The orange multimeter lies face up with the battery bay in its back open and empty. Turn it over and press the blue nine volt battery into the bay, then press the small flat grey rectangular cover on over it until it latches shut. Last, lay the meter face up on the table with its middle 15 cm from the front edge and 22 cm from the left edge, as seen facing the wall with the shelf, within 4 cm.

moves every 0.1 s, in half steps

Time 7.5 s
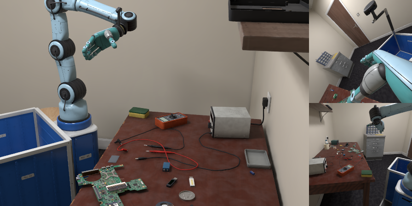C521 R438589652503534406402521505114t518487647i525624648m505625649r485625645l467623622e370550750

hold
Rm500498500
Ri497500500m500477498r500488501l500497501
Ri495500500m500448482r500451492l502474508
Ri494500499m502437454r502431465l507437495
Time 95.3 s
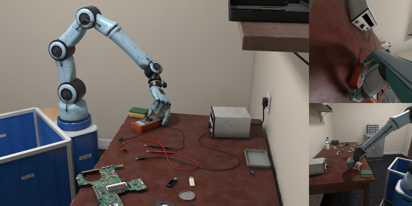C521 R503685677469591472566500425062t518500648i517608649m508553578r488551569l474549562e413567736

Ri500503500m500500507r500498505l501499506
Rm500499506
R501494501t500497500i500504500m500499505r500500502l500500504
R505484506t500494500i500507500r500500502
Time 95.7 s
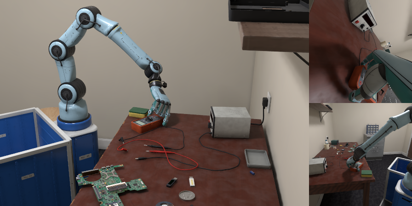C521 R503685677468591472566500425068t518497648i518614649m508552587r488549576l474547569e413567736

R512460513t500491499i500509499r500500502l500500502
R521432519t500492499i500507499r500499502
R525402523
R529382525
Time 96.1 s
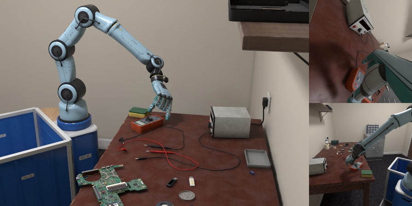C521 R505676679469591472566500425082t518487647i518623648m508552588r488548578l474547571e411565738

R528374523i500501500
R523374522
R518392516
R512416513
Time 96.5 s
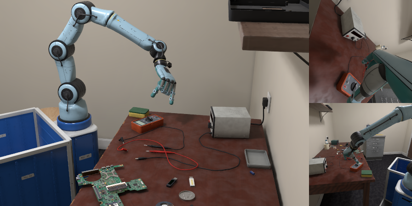C521 R509659683469591472566499425083t518487647i518624648m508552588r488548578l474547571e406561740

R508448509
hold
hold
hold
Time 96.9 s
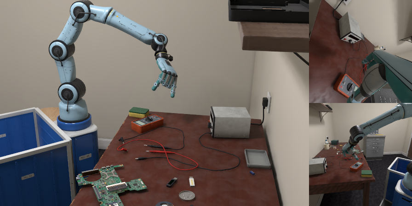C521 R510650684469591472566500425083t518487647i518624648m508552588r488548578l474547571e405559740

hold
hold
hold
hold
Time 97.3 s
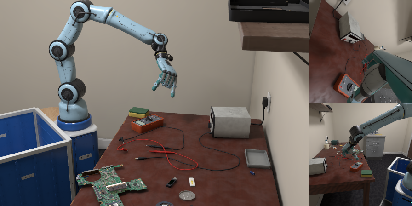C521 R510650684469591472566500425083t518487647i518624648m508552588r488548578l474547571e405559740

hold
hold
hold
hold
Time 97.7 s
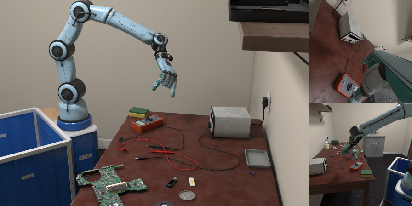C521 R510650684469591472566500425083t518487647i518624648m508552588r488548578l474547571e405559740

done
